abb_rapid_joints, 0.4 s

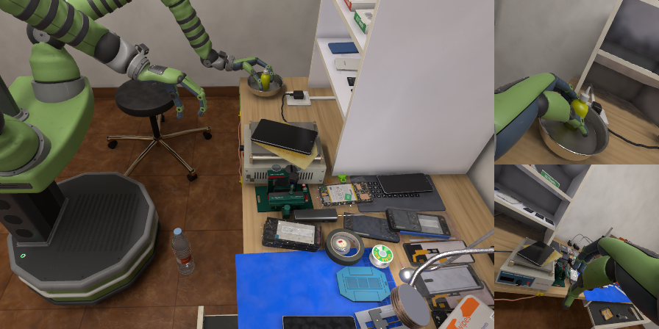R joints -43 14 -20 134 -112 49 130, 578 -176 999, 40 -14 -91, 85 -31 42, 60, tips 15 3 146, 23 78 144, 6 78 144. L joints 9 57 -16 95 -32 -56 66, 818 292 790, 61 -64 -46, -79 -55 -29, 38, tips 15 -16 147, 23 -69 145, 7 -70 145. Torso joints 395. Camera 708 -918 1560, 2 70 -72, 100 -3 1
T_ROB_R: MoveAbsJ [-42.6,14.0,-19.9,134.3,-111.9,49.4,130.2], vmax, fine, tool0;
T_ROB_R: g_MoveTo 59.9;
T_ROB_R: Set_thumb [15.0,3.3,145.5];
T_ROB_R: Set_index [22.8,78.0,143.9];
T_ROB_R: Set_middle [6.1,78.4,143.9];
T_ROB_L: MoveAbsJ [9.1,57.3,-16.0,94.5,-32.3,-56.2,66.0], vmax, fine, tool0;
T_ROB_L: g_MoveTo 38.2;
T_ROB_L: Set_thumb [15.2,-16.0,147.4];
T_ROB_L: Set_index [23.0,-68.8,145.1];
T_ROB_L: Set_middle [6.7,-69.6,144.9];
Set_torso [394.9];

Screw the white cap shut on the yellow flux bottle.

T_ROB_R: g_MoveTo 60.0;
T_ROB_R: Set_thumb [15.1,3.8,145.6];
T_ROB_R: Set_index [22.8,78.0,143.8];
T_ROB_R: Set_middle [6.1,78.1,143.8];
T_ROB_L: MoveAbsJ [9.1,57.3,-16.0,94.6,-32.3,-56.0,66.1], vmax, fine, tool0;
T_ROB_L: g_MoveTo 50.8;
T_ROB_L: Set_thumb [15.3,-7.4,146.2];
T_ROB_L: Set_index [23.3,-76.9,144.3];
T_ROB_L: Set_middle [6.7,-76.3,144.1];
